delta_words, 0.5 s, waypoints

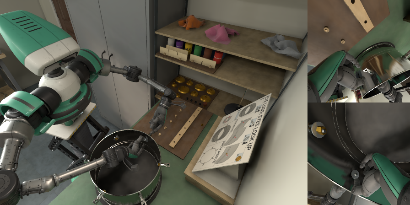R -48 719 493, 56 0 83, 1 100 -1, 21, tips 17 22 107, 17 72 108, 6 44 74, -10 40 66, -21 39 59. L -8 714 564, -61 1 -79, -4 -100 3, 17, tips 15 -24 124, 15 -70 125, 6 -44 74, -10 -40 66, -21 -39 59. Base. Camera 833, 0 68 73, 100 0 0

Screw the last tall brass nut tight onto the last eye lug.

R left 15 up 30 near 36 tipnear 12 ccw 12 tipright 7 close 1t500500501i500500500m500500501r500500500l500500500 L left 19 up 59 away 72 tipnear 3 cw 22 tipright 26 close 1t500500500i500500500m500499499r500500499l501500500 B500500500
